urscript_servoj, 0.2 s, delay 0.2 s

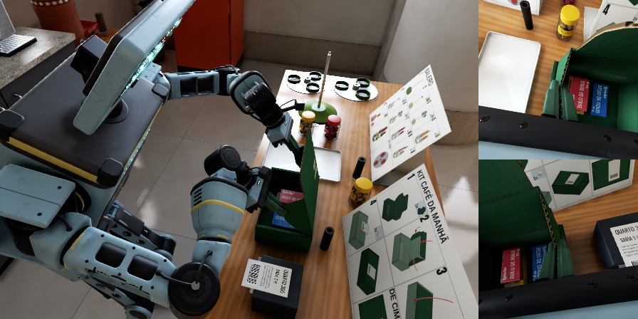R joints 104 14 -79 112 -152 107 88, 545 -16 157, 76 -7 -65, -10 -99 -1, 2. L joints 99 46 -60 117 -128 89 55, 577 209 174, 60 -6 -80, -10 -99 0, 2. Torso joints 380. Base. Camera 518 -577 856, -11 72 -68, 99 16 1
servoj([1.8136, 0.2433, -1.3730, 1.9619, -2.6556, 1.8597, 1.5388]) # right
rq_move(251) # right
servoj([1.7263, 0.8075, -1.0489, 2.0415, -2.2265, 1.5568, 0.9556]) # left
rq_move(251) # left
set_torso([0.380])
set_base([0.000, 0.000, 0.0000])

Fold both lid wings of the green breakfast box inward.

servoj([1.8925, 0.1999, -1.6790, 2.0033, -2.8513, 1.8995, 1.8496]) # right
rq_move(255) # right
servoj([1.5726, 0.8972, -1.0995, 2.2475, -2.5872, 1.4471, 1.1748]) # left
rq_move(255) # left
